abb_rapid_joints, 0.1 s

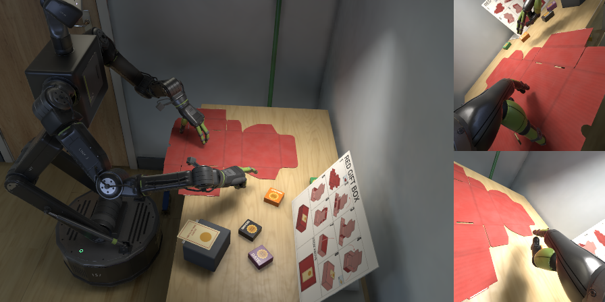R joints 45 31 -19 64 71 -63 -44, 641 -262 831, 19 19 -96, 72 64 27, 34, tips 26 84 89, 24 126 114, 4 139 114, -10 38 59, -21 38 54. L joints 31 17 -42 113 23 -87 23, 455 29 815, 1 -1 -100, -88 48 -1, 96, tips 15 12 123, 23 -106 124, 6 -106 125, -10 -40 66, -22 -39 60. Torso joints 369. Base. Camera 641 -1244 1888, -2 74 -67, 100 5 2
T_ROB_R: MoveAbsJ [44.5,30.6,-19.4,64.4,71.3,-62.8,-43.8], vmax, fine, tool0;
T_ROB_R: g_MoveTo 34.0;
T_ROB_R: Set_thumb [25.7,83.6,89.1];
T_ROB_R: Set_index [24.4,125.9,113.7];
T_ROB_R: Set_middle [4.0,139.1,113.7];
T_ROB_R: Set_ring [-9.8,37.7,59.1];
T_ROB_R: Set_little [-21.5,37.9,54.5];
T_ROB_L: MoveAbsJ [31.0,17.1,-42.0,113.2,22.7,-86.9,22.7], vmax, fine, tool0;
T_ROB_L: g_MoveTo 96.0;
T_ROB_L: Set_thumb [15.1,12.3,123.0];
T_ROB_L: Set_index [23.3,-106.1,124.0];
T_ROB_L: Set_middle [5.8,-106.0,125.2];
T_ROB_L: Set_ring [-9.7,-40.3,66.4];
T_ROB_L: Set_little [-21.5,-38.7,60.2];
Set_torso [368.9];
Set_base [0.0,0.0,0.0];

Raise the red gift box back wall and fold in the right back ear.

T_ROB_R: MoveAbsJ [44.6,30.1,-19.6,63.2,71.3,-62.3,-44.9], vmax, fine, tool0;
T_ROB_R: g_MoveTo 36.1;
T_ROB_R: Set_thumb [25.8,83.8,88.8];
T_ROB_R: Set_index [24.4,131.2,109.5];
T_ROB_R: Set_middle [4.1,138.9,114.2];
T_ROB_R: Set_ring [-10.0,38.0,59.4];
T_ROB_R: Set_little [-20.9,38.0,54.7];
T_ROB_L: MoveAbsJ [29.4,17.8,-42.3,112.4,21.4,-84.2,22.5], vmax, fine, tool0;
T_ROB_L: Set_thumb [15.1,12.0,123.1];
T_ROB_L: Set_index [23.3,-106.0,124.1];
T_ROB_L: Set_middle [5.8,-106.1,125.2];
T_ROB_L: Set_ring [-9.7,-40.4,66.2];
T_ROB_L: Set_little [-21.4,-38.8,60.8];
Set_base [0.1,-0.1,0.0];
